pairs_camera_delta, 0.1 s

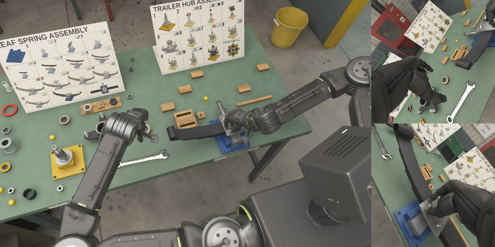R 167 19 994, -4 49 87, -68 -66 34, 5, tips 8 26 105, 17 49 106, 6 37 62, -8 35 55, -18 34 49. L -134 16 849, -3 49 87, -14 86 -48, 45, tips 13 0 104, 13 -79 106, 6 -37 62, -8 -34 55, -18 -33 50. Base. Camera 988, 3 -48 -88

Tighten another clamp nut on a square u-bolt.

R: position x=+0 y=+0 z=+0 grip=-5 thumb thumb_x=+7 thumb_y=+7 thumb_z=-2 index index_x=-2 index_y=-6 index_z=-2 middle middle_x=+0 middle_y=+0 middle_z=+0 ring ring_x=+0 ring_y=+0 ring_z=+0 little little_x=+0 little_y=+0 little_z=+0 | L: position x=+0 y=+0 z=+0 grip=-1 thumb thumb_x=+0 thumb_y=+0 thumb_z=+0 index index_x=+0 index_y=+0 index_z=+0 middle middle_x=+0 middle_y=+0 middle_z=-1 ring ring_x=+0 ring_y=+0 ring_z=-1 little little_x=+0 little_y=+0 little_z=+0 | base forward=+0 left=+0 turn_left=+0.0
